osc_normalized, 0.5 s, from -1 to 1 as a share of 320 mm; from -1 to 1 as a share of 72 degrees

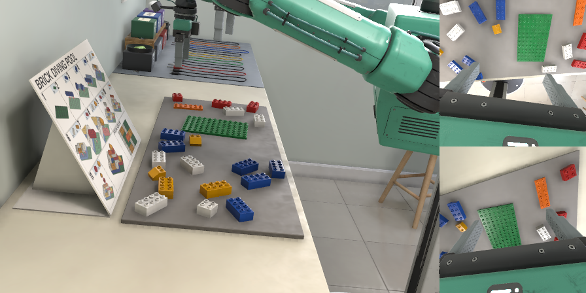R 705 -171 191, -1 0 -100, 15 -99 0, 110. L 554 -41 308, 0 0 -100, 0 -100 0, 110. Base. Camera 239 1287 523, 20 -91 -37, -96 -25 10

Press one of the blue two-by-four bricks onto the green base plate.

[-0.010, 0.039, -0.025, 0.000, 0.000, 0.000, -1.00, -0.023, 0.030, -0.043, 0.002, 0.002, 0.049, -1.00, 0.000, 0.000, 0.000]
